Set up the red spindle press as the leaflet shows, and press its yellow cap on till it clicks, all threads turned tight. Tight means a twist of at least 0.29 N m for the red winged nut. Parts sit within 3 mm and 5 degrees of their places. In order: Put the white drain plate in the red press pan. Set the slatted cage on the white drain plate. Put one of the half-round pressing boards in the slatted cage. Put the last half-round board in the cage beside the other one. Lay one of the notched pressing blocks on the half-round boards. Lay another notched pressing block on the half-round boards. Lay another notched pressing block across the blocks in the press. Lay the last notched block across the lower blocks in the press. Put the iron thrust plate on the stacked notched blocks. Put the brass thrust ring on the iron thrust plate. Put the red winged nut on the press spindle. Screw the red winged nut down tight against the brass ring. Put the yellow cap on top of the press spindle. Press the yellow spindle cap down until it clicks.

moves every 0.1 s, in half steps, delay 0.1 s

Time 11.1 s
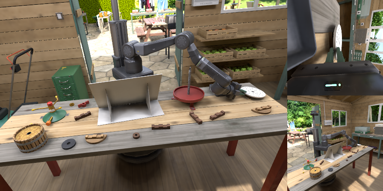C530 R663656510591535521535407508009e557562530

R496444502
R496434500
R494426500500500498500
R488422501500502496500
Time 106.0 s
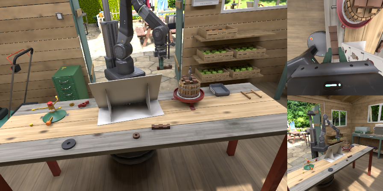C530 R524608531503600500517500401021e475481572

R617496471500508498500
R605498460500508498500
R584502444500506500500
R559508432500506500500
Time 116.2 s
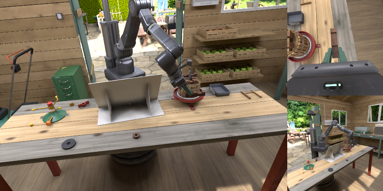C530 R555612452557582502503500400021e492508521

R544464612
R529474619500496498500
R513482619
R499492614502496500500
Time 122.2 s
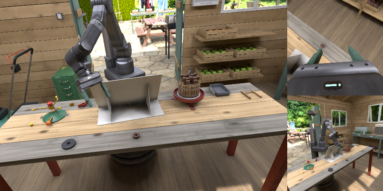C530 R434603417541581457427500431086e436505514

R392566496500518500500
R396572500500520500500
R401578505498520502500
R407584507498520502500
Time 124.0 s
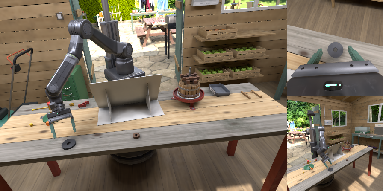C530 R384649418524580445408500460086e409531501

hold
hold
R505518492
R507536484502500502500
R507542484
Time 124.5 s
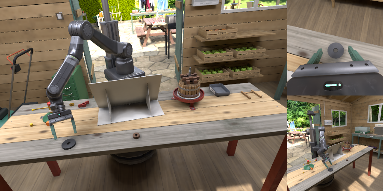C530 R385651417524580445408500460086e409533500

R505538490
R502532498
R502526502
R502516502
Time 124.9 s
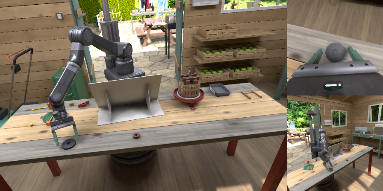C530 R386660415523581446408500460086e409540496

R500508502
R500502502
hold
R500498502500500500460
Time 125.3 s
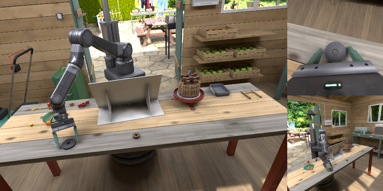C530 R386662415523581446408500460086e409542495

R500498502500500500460
R502498502500500500460
hold
R500498502498500500460
R500498502498500500490
R500498502500500500490
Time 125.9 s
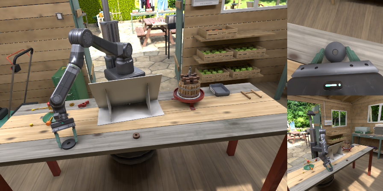C530 R386662415523581446408500460071e408542495

R500498502500500500490
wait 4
R502478502
R508458501
R539434487500494500500
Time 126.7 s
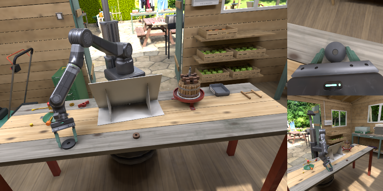C530 R386660414523581446408500460071e410539496

R574418478500486500500
R596412479500482500500
R601416488500482500500
R604420498500482500500
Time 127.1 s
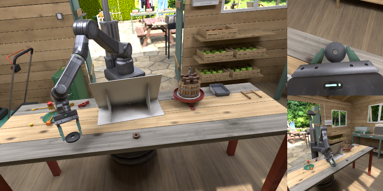C530 R403643410529581449413500451071e422527498

R606422506498482500500
R607426514500482500500
R607428520500482500500
R608432524500484498500
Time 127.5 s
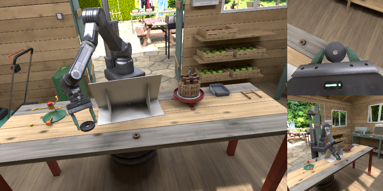C530 R423628411534581453419500441071e432517503

R610434528500484498500
R610436534500482500500
R609438538500482500500
R609442542500482498500
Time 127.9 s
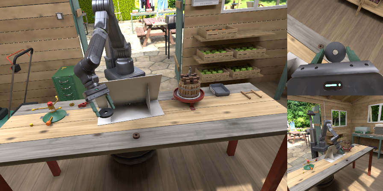C530 R451613418541581458429500430071e447504514

R611446547500482498500
R610448551500482500500
R610450552500482500500
R608454556500482500500
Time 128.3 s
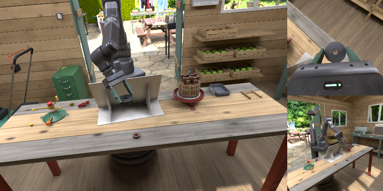C530 R475601428546581464439500421071e457496525

R608456560500484498500
R607460564498484498500
R605464566500482500500
R605466570500482500500
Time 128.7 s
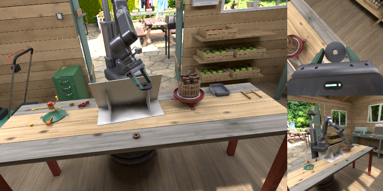C530 R500592441551581470450500414071e465490536

R605470572500482498500
R603474576500482498500
R600480580500482500500
R600486582500482500500
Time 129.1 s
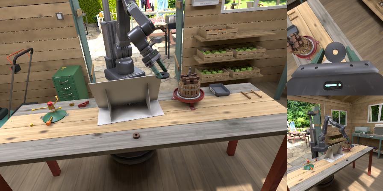C530 R523587457554581478462500408071e471486547

R596492585500482498500
R594496589500484498500
R589502593500484500500
R585512597500482500500
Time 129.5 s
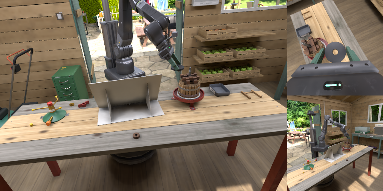C530 R545586476557581485474500403071e476485555

R577520598500482498500
R567524593500484498500
R556528586500486500500
R541528571502488500500
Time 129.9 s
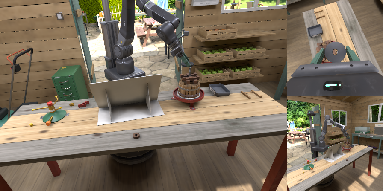C530 R560590495558581491485500401071e480485558

R526526554502490498500
R512514529500494498500
hold
R498496502
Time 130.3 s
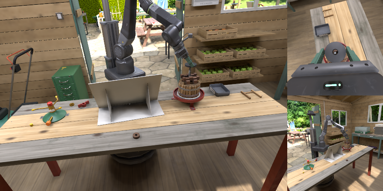C530 R567596507559581496493500400071e485486560

hold
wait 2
R494498500
hold
hold
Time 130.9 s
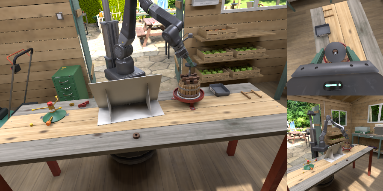C530 R567596507559581496493500400071e485486560

hold
R496502504
R494508504
R496514504
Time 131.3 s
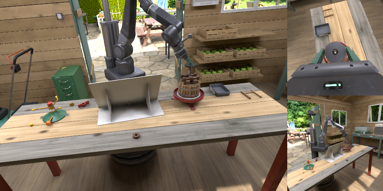C530 R566597507559581496493500400071e485486560

R498520502
R498528500
R498534500
R498540502
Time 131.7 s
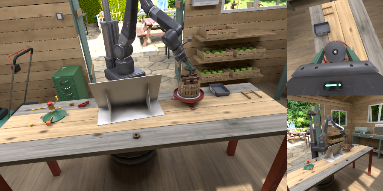C530 R566604507559581496493500400071e488488557

R496542502
R496532502
R496522502
R498512502
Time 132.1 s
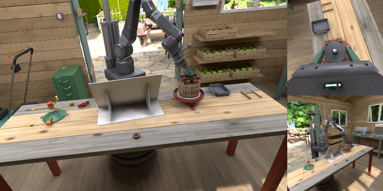C530 R566611507559581496493500400071e492490554

R498508500500500498515
R498504500
R498500502500500500500
R498500502
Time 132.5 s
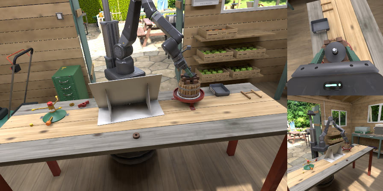C530 R566613507559580496493500400086e493491552

hold
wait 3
R488484501
R476468502
R464454503500502500500
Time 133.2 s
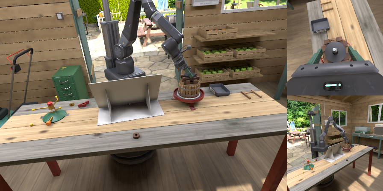C530 R566612507559581496493500400086e492491553

R449452506500504500500
R419464506500514500500
R389480506500524500500
R377490507500528502500
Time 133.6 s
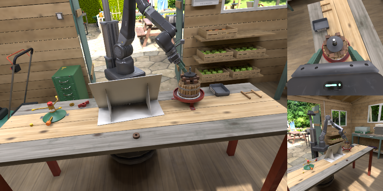C530 R554603508559580493487500401086e480485560

R375498507502528502500
R375502507502528502500
R375506507500528502500
R375508507500528502500
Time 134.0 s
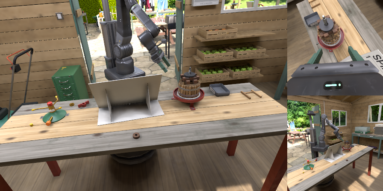C530 R523602509555581480464501407086e462479572

R375512505502530502461
R375514505502530502500
R375516507500528502500
R375518507500528502500
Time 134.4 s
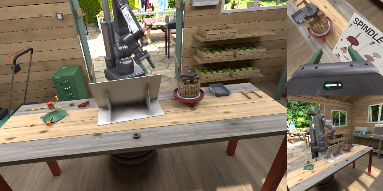C530 R495604511549581469444502417086e454478580

R375522505502530502500
R375524505502530502500
R375524507502528502500
R377526507502528502500
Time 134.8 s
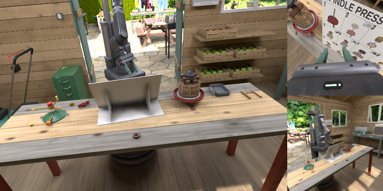C530 R471608512542582460429502429047e452478581

R377528505502528502500
R375530505502530502500
R375530507502530502500
R375530507502528504500
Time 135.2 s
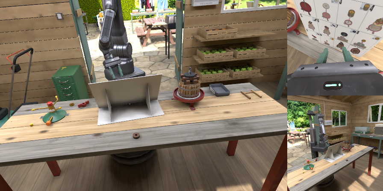C530 R441615514531582452414502449047e443479568

R377532507502528504500
R377534507500530502500
R377536507500530502500
R377538507502528502500
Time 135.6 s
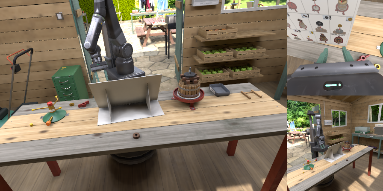C530 R417621515521583448406502466047e430483561

R379540507502528502500
R379542509502530502500
R381544509502530502500
R383548509502528502500
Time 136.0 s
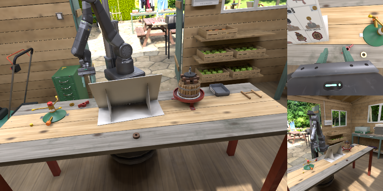C530 R390629517509583445401502487047e411490557

R385550509502528502500
R395552508502528502500
R407550507502524502500
R427544505500520502500
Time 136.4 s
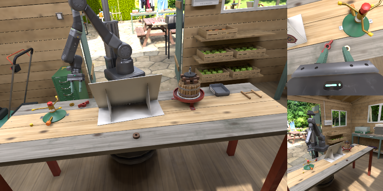C530 R363642519496584446401501510047e389503555

R448538504500516502500
R474522502
hold
R500498500500502502500
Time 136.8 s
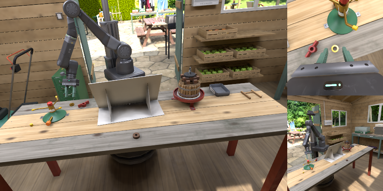C530 R353649520490584447402501519047e383508555

hold
hold
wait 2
R506498498
hold
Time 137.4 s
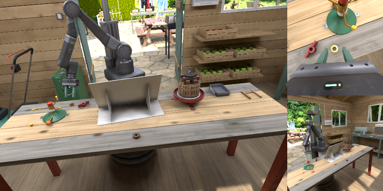C530 R353648520489584447402500520047e383508555

R506500498
hold
hold
R501520488
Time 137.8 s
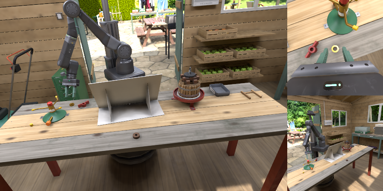C530 R353649520489584447402500520047e383508555

R500540478
R500544478
R501538486
R500532494
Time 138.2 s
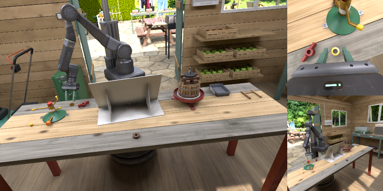C530 R353657516490584447402500520047e377515550

R502528500
R502518502
R502510500
hold
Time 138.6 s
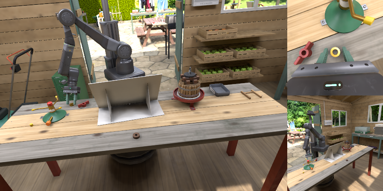C530 R353662516489584447402500520047e374519550

hold
hold
R502500500502498500460
R502500500502498500460
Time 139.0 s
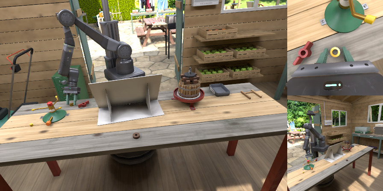C530 R353662516490584447402500519047e374519550

R502498498500500500460
R502498500500502500460
R502498500500500502490
R502498500500500502490
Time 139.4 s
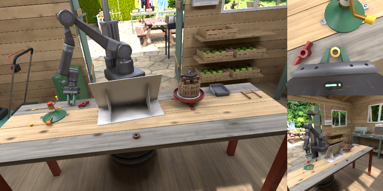C530 R353662515489584447402500519032e374519549

R502500500500500500490
hold
hold
hold
hold
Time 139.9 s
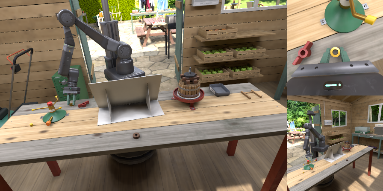C530 R353662516489584447402500519032e374519549

hold
R502480500
R506458500500498500500
R528426498500484500500
R552402496500470500500
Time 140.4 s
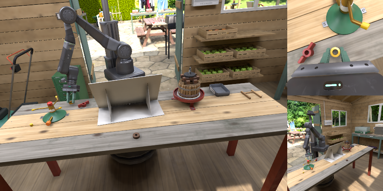C530 R355653515492584446401500514032e381511551

R579402494500464500500
R599418493500462500500
R611430494500460500500
R615436495500460498500
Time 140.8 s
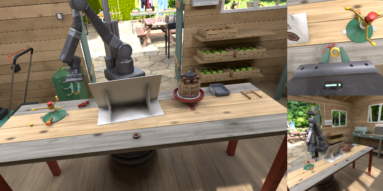C530 R372636514505584446401499490032e396499553

R619442493500460498500
R623446493500460500500
R623450495500462500500
R625454495498462498500
